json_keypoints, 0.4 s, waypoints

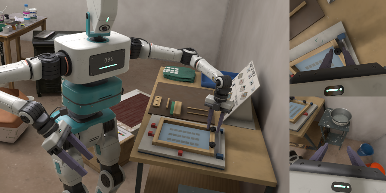R 451 -338 992, 54 45 -71, 64 -77 0, 80. L 514 404 887, 0 0 -100, 97 24 0, 40. Base. Camera 1178 -876 1719, -60 67 -45, 71 70 9
{"right": {"points": [385.4, -392.8, 1076.7, 418.4, -299.9, 991.7, 482.9, -377.0, 992.0]}, "left": {"points": [514.9, 403.6, 1007.0, 543.6, 410.7, 886.8, 485.3, 396.4, 887.1]}, "base": [0.0, 0.0, 0.000]}

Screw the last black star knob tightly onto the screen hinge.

{"right": {"points": [385.3, -392.6, 1077.1, 418.3, -299.8, 992.1, 482.8, -376.8, 992.4]}, "left": {"points": [514.9, 403.8, 1006.9, 521.2, 411.2, 886.9, 507.4, 396.7, 886.9]}}
